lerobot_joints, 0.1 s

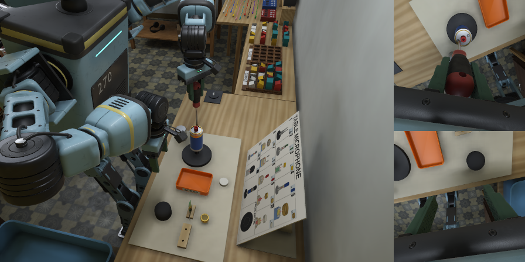R joints 119 53 -114 131 -89 76 -105, 335 -219 252, 0 -1 -100, 3 -100 1, 74. L joints 128 16 -110 105 -69 72 44, 391 24 329, 1 -1 -100, -62 -79 0, 31. Torso joints 501. Base. Camera 582 -687 889, -18 68 -71, 97 24 -2
{"right_j1.pos": 118.6, "right_j2.pos": 52.6, "right_j3.pos": -114.0, "right_j4.pos": 131.4, "right_j5.pos": -89.2, "right_j6.pos": 76.1, "right_j7.pos": -105.0, "right_grip.pos": 68, "left_j1.pos": 128.0, "left_j2.pos": 15.7, "left_j3.pos": -110.1, "left_j4.pos": 105.3, "left_j5.pos": -68.5, "left_j6.pos": 71.9, "left_j7.pos": 43.7, "left_grip.pos": 29, "t1.pos": 500.7, "forward.pos": 0.0, "left.pos": 0.0, "turn_left.pos": 0.0}

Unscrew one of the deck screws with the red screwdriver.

{"right_j1.pos": 118.4, "right_j2.pos": 52.5, "right_j3.pos": -114.0, "right_j4.pos": 131.3, "right_j5.pos": -89.2, "right_j6.pos": 76.1, "right_j7.pos": -105.0, "right_grip.pos": 68, "left_j1.pos": 124.9, "left_j2.pos": 16.7, "left_j3.pos": -106.8, "left_j4.pos": 105.2, "left_j5.pos": -70.8, "left_j6.pos": 75.1, "left_j7.pos": 17.1, "left_grip.pos": 0, "t1.pos": 501.0, "forward.pos": -0.1, "left.pos": -0.1, "turn_left.pos": 0.0}
